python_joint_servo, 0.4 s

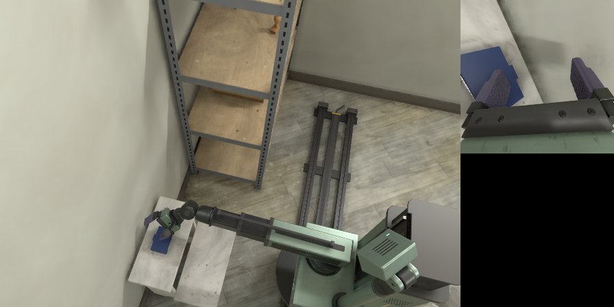R joints 1 98 92 47 -44 -112, 774 75 590, 73 49 -47, 63 -25 73, 94. Torso joints 206. Base. Camera 348 459 2129, 12 -47 -88, -97 -25 0
arm.servo_j([0.024, 0.098, 0.092, 0.821, -0.763, -1.958])
arm.gripper.move(0.094)
torso.move(0.206)
base.move(0.000, 0.000, 0.000)

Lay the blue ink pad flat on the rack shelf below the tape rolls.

arm.servo_j([0.095, 0.113, 0.107, 0.958, -1.072, -1.926])
torso.move(0.205)
